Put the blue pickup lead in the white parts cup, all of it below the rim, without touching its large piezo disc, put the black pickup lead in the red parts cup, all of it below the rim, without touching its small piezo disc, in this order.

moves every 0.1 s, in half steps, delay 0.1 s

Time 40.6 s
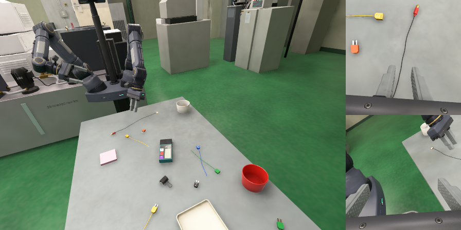C532 R350575503586545525510533406110e282509554 L424625468473589462419499558025e430522550

L494528493514500489494
L491550487524500482500e450532441
L487564485528500478493
L491566487525502481500
L493554492518502486500
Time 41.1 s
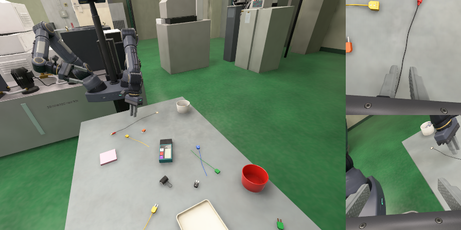C532 R350575503586545525510533406110e282509554 L422635466483596477419500558018e421528539

L498536499
L499520502
L501508503
hold
hold
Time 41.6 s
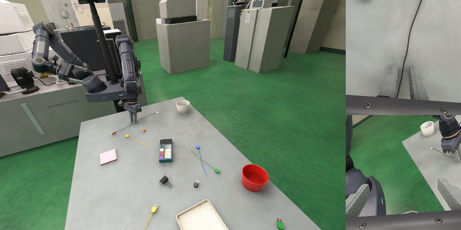C532 R350575503586545525510533406110e282509554 L421644464489598484419500559018e416535532

hold
L500502500500498500500
L500506500
L501508503
L499498502
L501498503
hold
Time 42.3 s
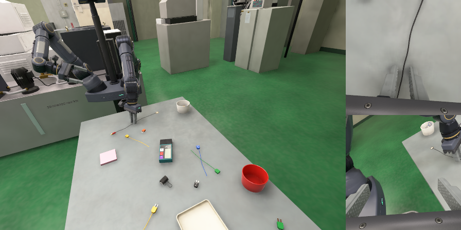C532 R350575503586545525510533406110e282509554 L421644464489598484419500558018e416535532

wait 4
L499502502
L499504502500500500482
hold
hold
hold
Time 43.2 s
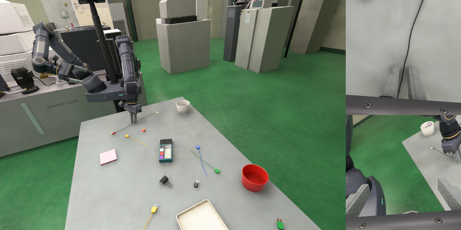C532 R350575503586545525510533406110e282509554 L421644464489598484419500558006e416535531

hold
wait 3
L499498502
L499490502
L499476502
L501458503498500499500
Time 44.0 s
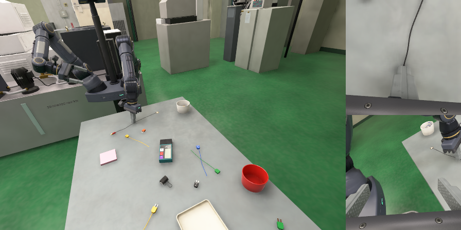C532 R350575503586545525510533406110e282509554 L421643464489598484419500558000e416535532

L501438503495500497500
L502420501494500495500
L503410499490500493500
L501404498487498494500
L502398496486498493500
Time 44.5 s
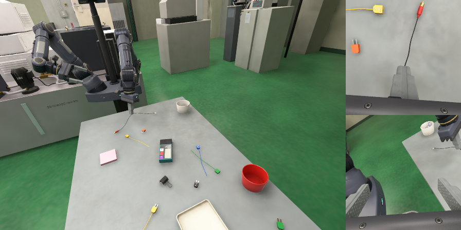C532 R350575503586545525510533406110e282509554 L422624464493597478418507557000e413526540

L504398497485498491500
L503398499485498491500
L503394499485498491500
L504394497483498490500
L504394497482498492500
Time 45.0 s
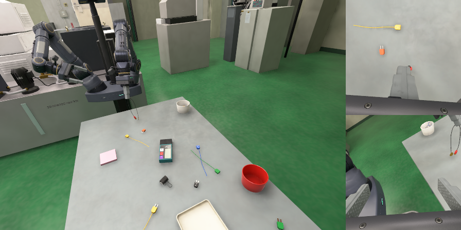C532 R350575503586545525510533406110e282509554 L422597463501593464419521554000e410514554

L503408499486498493500
L501426498490500493500
L501450498492500494500
L502470501
L501486503
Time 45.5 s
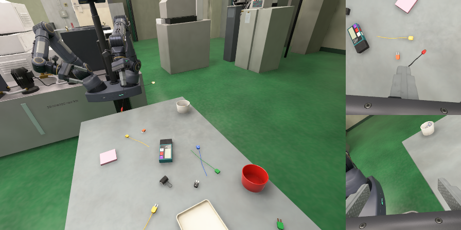C532 R350575503586545525510533406110e282509554 L423578462506589454420532550000e409509565

hold
hold
hold
L501498503
hold
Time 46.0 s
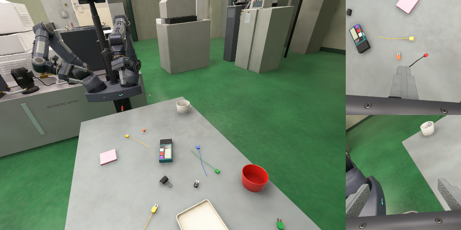C532 R350575503586545525510533406110e282509554 L423577462506589454420532550000e409509565

hold
hold
hold
hold
hold
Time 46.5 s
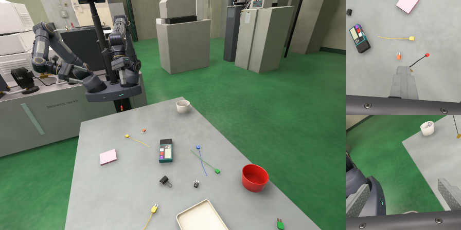C532 R350575503586545525510533406110e282509554 L423577462506589454420532550000e409509565

hold
hold
hold
hold
hold
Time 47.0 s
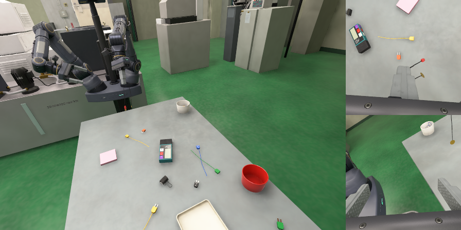C532 R350575503586545525510533406110e282509554 L423577462506589454420532550000e409509565

hold
hold
hold
hold
hold
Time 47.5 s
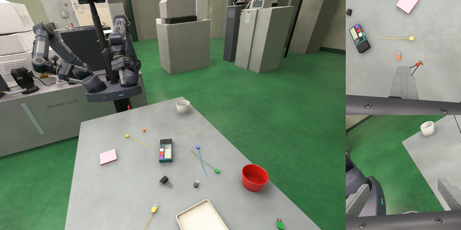C532 R350575503586545525510533406110e282509554 L423577462506589454420532550000e409509565

hold
hold
hold
hold
hold
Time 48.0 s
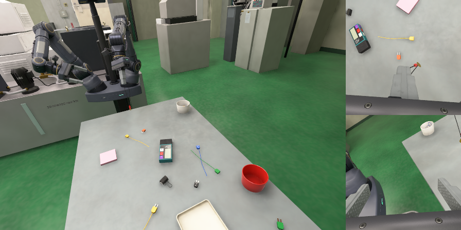C532 R350575503586545525510533406110e282509554 L423577462506589454420532550000e409509565

hold
hold
hold
hold
hold
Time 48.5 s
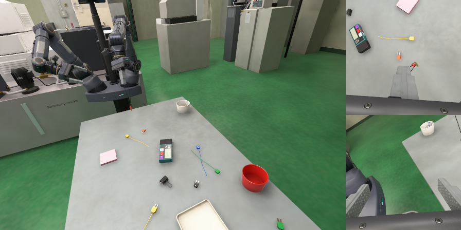C532 R350575503586545525510533406110e282509554 L423577462506589454420532550000e409509565

hold
hold
hold
hold
hold
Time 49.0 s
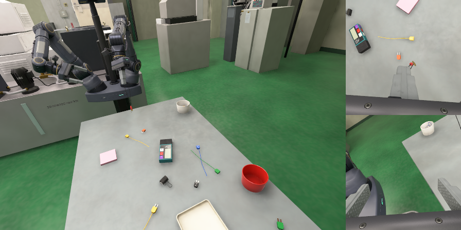C532 R350575503586545525510533406110e282509554 L423577462506589454420532550000e409509565

hold
hold
hold
hold
hold
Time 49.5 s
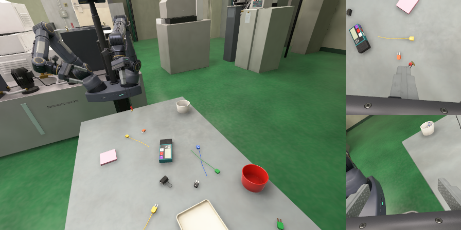C532 R350575503586545525510533406110e282509554 L423577462506589454420532550000e409509565

hold
B500501500
B499505499
B499511497
B498518496
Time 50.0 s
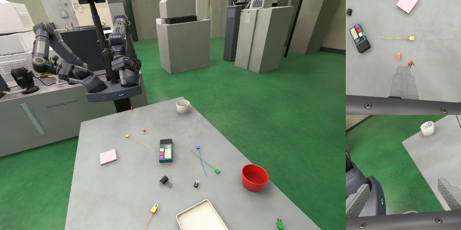C532 R350575503586545525510533406110e282509554 L423577462506589454420532551000e409509565

B497524495
B497530494
B496535493
B496541492
B495546490
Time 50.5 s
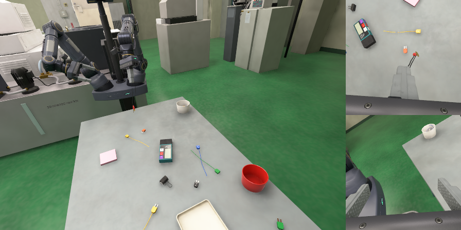C532 R363575508586545523508533406110e294509559 L435577465505589454421532552000e421509568

B495551489
B494556488
B494559488
B494563487
B493565486
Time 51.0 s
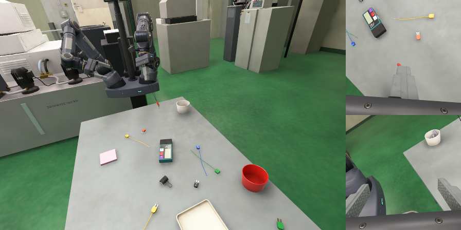C532 R386575516587545520504533406110e319509570 L457577471503589454423532556000e446509574

B493568485
B493571485
B493573485
B492576484
B492575484
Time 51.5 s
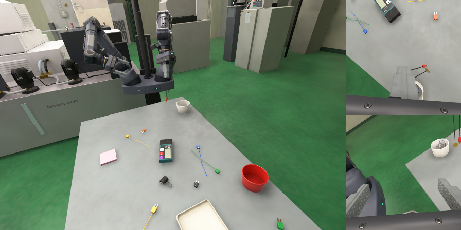C532 R417575525588545515499533406110e352509583 L485577476501589454426532560000e480509580

B492577484
B493576484
B493575485
B492575484
B492572485
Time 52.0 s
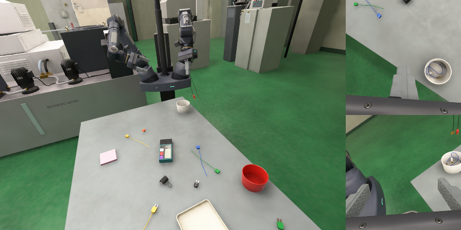C532 R451575533589545510493533406110e389509594 L516577480498589454430532564000e516509584

B493570485
B494568486
B494565486
B494560487
B494557488
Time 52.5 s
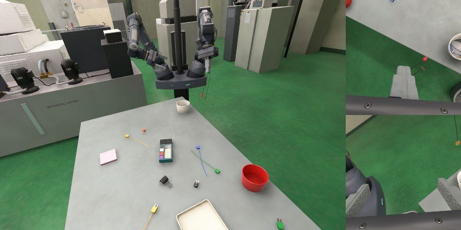C532 R482575538589545505488533406110e424509603 L543577482495589454433532567000e550509586

B494551490
B495548490
B496541491
B496537492
B496532494
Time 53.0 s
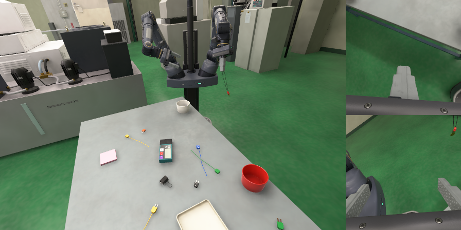C532 R504575541589545502485533407110e449509608 L563577483494589454436532570000e575509586

B497526495
B498520496
B499513497
B499507498
B501504499
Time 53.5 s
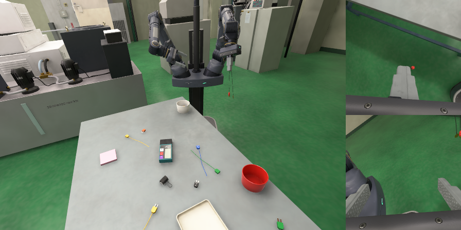C532 R513575542589545500484533407110e461509610 L572577483493589454437532571000e587509586

B505505498
B511510495
B517517492
B522523490
B527527487
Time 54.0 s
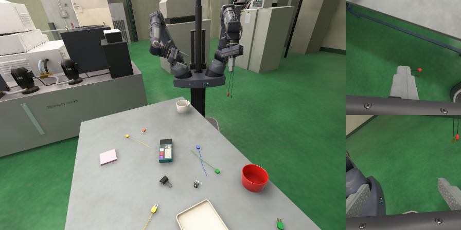C532 R516575537589545499482533407110e466509607 L574577477492589454438532572000e590509581

B532532485
B537537483
B541541481
B545544479
B547546479
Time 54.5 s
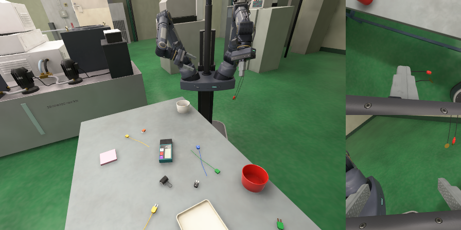C532 R527575519589545493476533409110e480509592 L581577455490589455443532576000e603509559

B550549478
B552551476
B553552475
B552552476
B552551477
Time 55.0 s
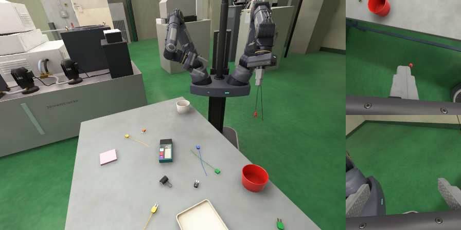C532 R541575491588545486469533411110e500509569 L589577423486589456449532580000e619509526

B550549477
B549548477
B546546479
B543543481
B538538483
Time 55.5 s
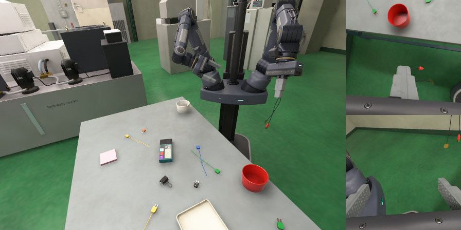C532 R552575464587545479461533414110e518509545 L594577392482589457456532584000e633509491

B534534484
B530529486
B525524488
B520519491
B513514494
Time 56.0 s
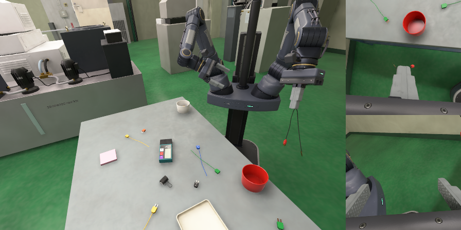C532 R558575446585545474457533416110e528509528 L596577372480589458461532586000e641509468

B507508497
hold
B501500500
B501501499
B502502499
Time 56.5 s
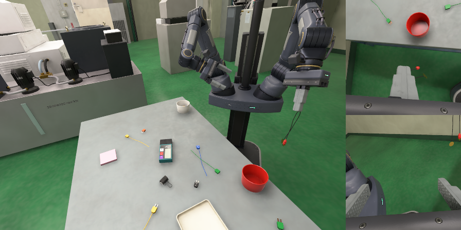C532 R558574444585545473456533416110e530509524 L596576369480589458461532587000e642509463

B503503499
B503504498
B504504498
B505505498
B506506498
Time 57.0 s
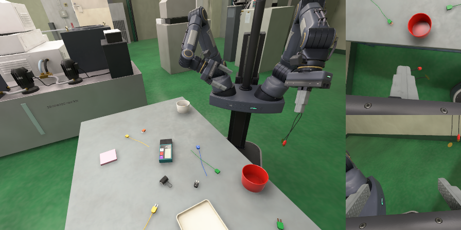C532 R559574441585545473456533417110e531509522 L597577367479589458462532587000e643509460

B506506497
B506506497
B506507497
B507507496
B508507496
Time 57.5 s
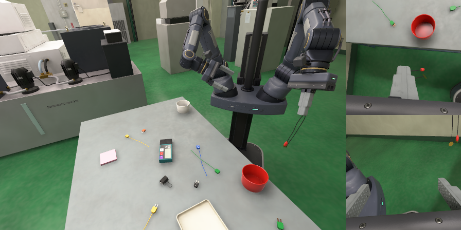C532 R560575438585545472455533417110e533509519 L597577363479589459463532587000e644509456

B508508497
B508508497
B507508496
B507508496
B508508496
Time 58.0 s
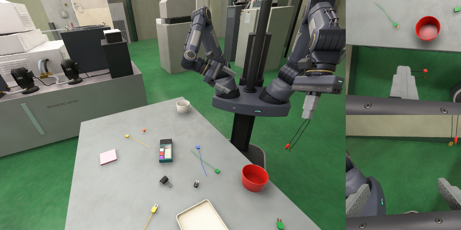C532 R561575433584545471454533418110e535509515 L597577358478589459464532588000e645509450

B508508497
B507507497
B507507497
B506507497
B506507497
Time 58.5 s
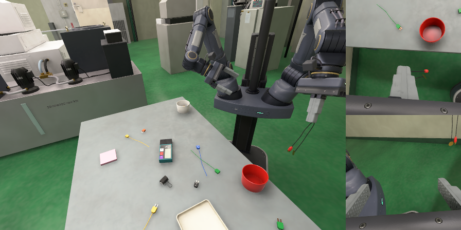C532 R562574429584545470453533418110e537509511 L597577353478589459465532588000e646509445

B506505497
B505505498
B504504498
B504504498
B503503498
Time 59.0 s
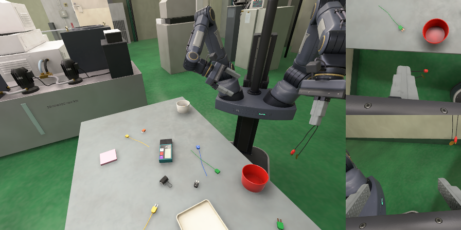C532 R563575426584545469452533419110e539509508 L597577350477589460466532588000e647509441

B502503499
hold
hold
B501500500
hold
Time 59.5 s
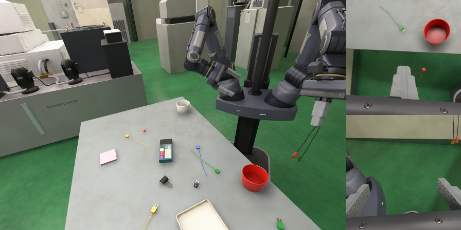C532 R563575425584545469452533419110e539509507 L597577349477589460466532589000e648509440

B502501499
B502502499
B502503499
B502503499
B503503498
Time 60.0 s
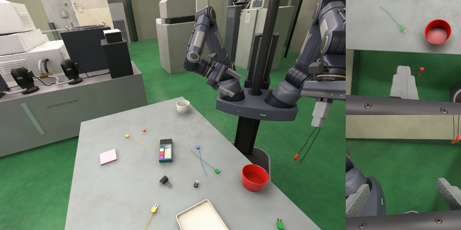C532 R563575424584545469452533419110e540509506 L597577347477589460466532589000e648509438

B504503498
B504504498
B504504499
B503504499
B503504498
